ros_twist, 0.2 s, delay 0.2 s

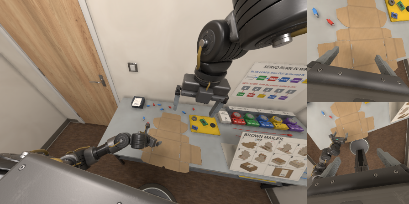R 382 -54 1372, 0 0 -100, 0 -100 0, 110. L 441 106 938, 52 -25 -82, -31 -95 10, 110. Base. Camera 128 21 1641, 68 18 -71, 26 -97 0

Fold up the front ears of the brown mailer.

right_twist: {linear: {x: 0.000, y: 0.000, z: 0.000}, angular: {x: 0.00, y: 0.00, z: 0.00}}
right_gripper: {position: 0.110}
left_twist: {linear: {x: -0.093, y: 0.123, z: -0.068}, angular: {x: 0.15, y: 0.28, z: 0.39}}
left_gripper: {position: 0.110}
cmd_vel: {linear: {x: 0.000, y: 0.000}, angular: {z: 0.00}}
